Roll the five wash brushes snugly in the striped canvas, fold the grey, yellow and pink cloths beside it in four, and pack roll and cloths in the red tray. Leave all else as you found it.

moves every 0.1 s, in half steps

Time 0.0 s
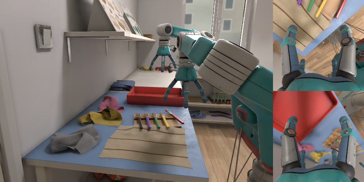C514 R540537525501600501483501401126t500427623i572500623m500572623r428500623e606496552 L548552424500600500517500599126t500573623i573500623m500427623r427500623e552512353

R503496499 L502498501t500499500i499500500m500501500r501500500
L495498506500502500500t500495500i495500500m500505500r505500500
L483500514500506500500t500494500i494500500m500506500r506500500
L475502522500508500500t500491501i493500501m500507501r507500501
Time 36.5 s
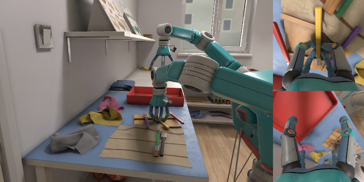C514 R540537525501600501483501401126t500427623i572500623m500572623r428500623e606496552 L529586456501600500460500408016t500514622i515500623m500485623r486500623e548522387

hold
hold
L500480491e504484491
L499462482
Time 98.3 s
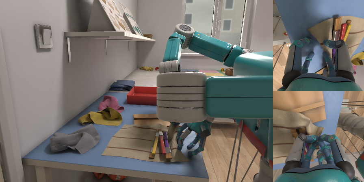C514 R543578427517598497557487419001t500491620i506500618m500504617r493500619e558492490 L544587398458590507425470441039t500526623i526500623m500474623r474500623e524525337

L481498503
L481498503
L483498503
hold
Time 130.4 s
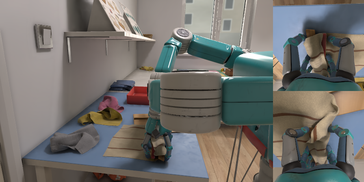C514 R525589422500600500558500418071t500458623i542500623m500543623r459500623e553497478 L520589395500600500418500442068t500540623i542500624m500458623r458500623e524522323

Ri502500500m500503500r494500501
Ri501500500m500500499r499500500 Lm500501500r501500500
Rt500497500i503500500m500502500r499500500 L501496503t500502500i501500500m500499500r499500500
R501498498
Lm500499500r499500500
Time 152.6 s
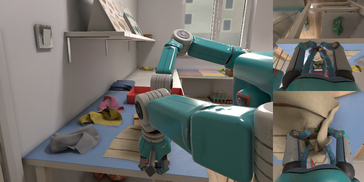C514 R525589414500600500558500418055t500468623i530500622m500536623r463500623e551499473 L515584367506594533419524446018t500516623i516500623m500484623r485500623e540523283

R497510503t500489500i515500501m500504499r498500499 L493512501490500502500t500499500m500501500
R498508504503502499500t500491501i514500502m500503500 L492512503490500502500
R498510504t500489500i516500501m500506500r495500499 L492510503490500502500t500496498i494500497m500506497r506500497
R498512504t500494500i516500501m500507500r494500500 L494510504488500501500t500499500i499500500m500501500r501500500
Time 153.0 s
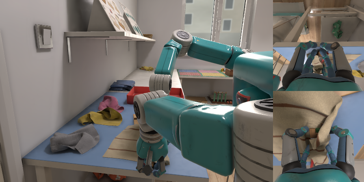C514 R524590415501600501557500418070t500457623i541500622m500540623r461500622e551500472 L513587367505596526419519445014t500514622i513500622m500487622r487500622e538524287

R498512504t500498500i516500501m500508500 L493510501488500501500
R499506502t500501500i502500500m500503500 L494510504491500500500r498500501
Rm500498500r501500500 L499504506
R502502501t500505500i491500500m500491500r507500500 L502500510
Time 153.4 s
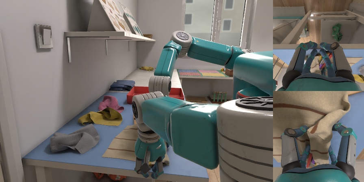C514 R524591415500600501557501418074t500457623i548500622m500544623r458500622e551501472 L512589368505598521419516444015t500514623i514500623m500486623r486500623e535524290

Rt500507499i486500500m500487499r512500499 L502498510
Rt500507499m500488499r512500499 L502498510
Rt500505499 L504498511
Rt500504500 L504498511
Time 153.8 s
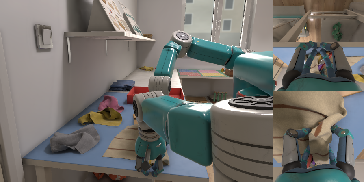C514 R524591415501600501557501418056t500464622i538500622m500533622r468500622e551501472 L513589371504598521419516444015t500514623i514500623m500486623r486500623e534525292

Rt500494501i504500501m500511501r488500501 L504498511
Ri506500501m500514501r486500501 L504498511
Ri507500501m500514501r484500501 L504498511e494496513
Ri507500501m500505500r487500500 L504498511
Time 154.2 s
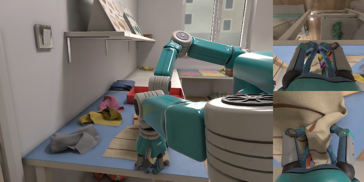C514 R524591415500600501557501418073t500458623i541500623m500545623r457500623e551501472 L513589373505598521419516444015t500514623i514500623m500486623r486500623e533525294

Ri506500501m500499500r491500500 L504498511
Ri506500501 L504498511
L502498510
Rr499500501 L504498511
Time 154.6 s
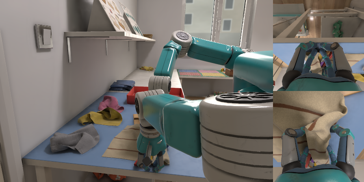C514 R524591415501600501557501418072t500458623i542500623m500543623r451500623e551501471 L514589375505598521419516444015t500514623i514500623m500486623r486500623e532524295

Rr501500501 L504498511
Ri505500501r502500501 L504498511m500499501
Rr503500501
Rr504500500 L501498503
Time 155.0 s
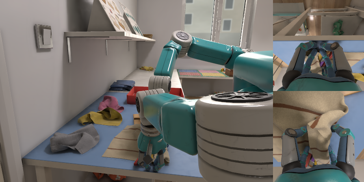C514 R524591415500600501557501418072t500458623i544500623m500543623r452500624e551501471 L514589377505598521419516444015t500514623i514500623m500486623r486500623e532525297

Ri504500501r505500500
Rr505500500
Rr505500500
Ri503500501
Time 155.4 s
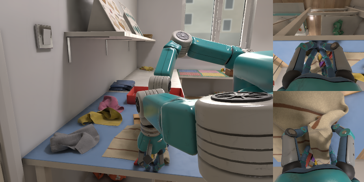C514 R524591415500600501557501418072t500458623i544500623m500543623r456500623e551501471 L514589377505598521419516444015t500514623i514500623m500486623r486500623e532525297

hold
Rr503500500
hold
Ri502500501 L502494496497500501500m500499500
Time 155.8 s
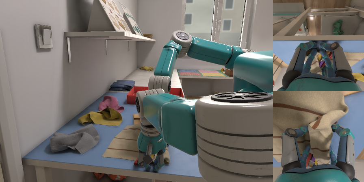C514 R524591415500600501557501418072t500458623i544500623m500543623r458500623e551501471 L514589377505598521419516444015t500514623i514500623m500486623r486500623e532525297

L500490491495500502500
Rr501500500 L500484489495500502500
L500482491495500502500t500502500i502500500m500498500r498500500
Ri502500501 L498480495495500502500t500503500i504500500m500497500r496500500
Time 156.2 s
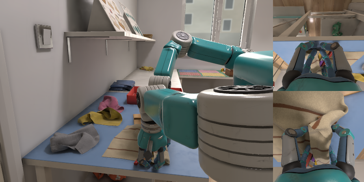C514 R524591415501600501557501418072t500458623i543500623m500543623r458500623e551501471 L514586375503599517418512443017t500515623i514500623m500485623r486500623e532523297

L498480499493500501500t500502500i502500500m500499500r498500500
L497480501t500505500i506500500m500495500r494500500
Rr500500499 L498480504496500500500t500502500i502500500m500498500r498500500
Ri501500501 L496480505495500502500t500507500i507500500m500493500r493500500
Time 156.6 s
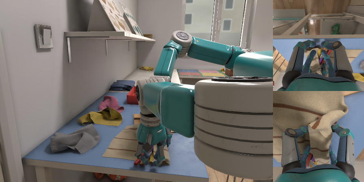C514 R524591415501600501557501418072t500458623i543500623m500543623r459500623e551501471 L513582375503599513418510443024t500519623i518500623m500481623r481500623e531520298

L497480507493500501500t500502500i502500500m500498500r498500500
Ri501500500r499500500 L497482507493500501500t500507500i508500500m500492500r492500500
L496482509495500502500t500501500i502500500m500498500r498500500
L497484512495500502500t500508500i509500500m500492500r491500500
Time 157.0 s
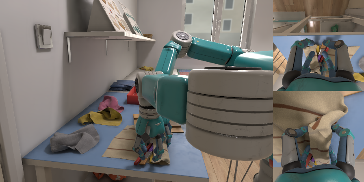C514 R524591415501600501557501418072t500458623i543500623m500543623r458500623e551501471 L512579377501600508418506443035t500524623i524500623m500476623r476500623e530518302

L496486514495500502500t500501500i502500500m500498500r498500500
Rr499500501 L496488514493500501500t500509500i509500500m500491500r491500500
L495490515t500501500i502500500m500498500r498500500
L495490515495500502500t500509500i509500500m500491500r491500500
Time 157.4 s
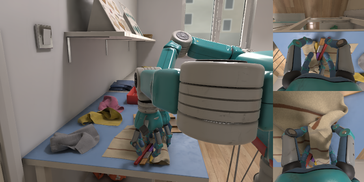C514 R524591415501600501557501418072t500458623i543500623m500543623r458500623e551501471 L511577380501600504418503442047t500530623i530500623m500470623r470500623e528517307

Rr498500501 L495492517495500502500t500501500i502500500m500498500r498500500
L495496517495500502500t500509500i509500500m500491500r491500500
Ri501500501 L495498517495500502500i507500500
L497498512496500500500
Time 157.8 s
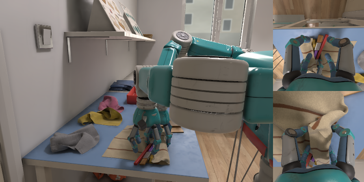C514 R524591415500600501557501418072t500458623i543500623m500543623r458500623e551501472 L510576383499600500418500442062t500538623i538500623m500463623r463500623e527516312

Rr497500500
hold
hold
hold
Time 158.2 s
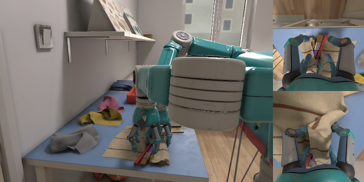C514 R524591415500600501557501418072t500458623i543500623m500543623r457500623e551501472 L510576383500600500418500442065t500540623i539500623m500461623r461500623e526516313

hold
L495500498500494489500i499500500
L489504495500490476500t500499500i498500500m500502500r501500500
L489506495498488471500i499500500m500501500
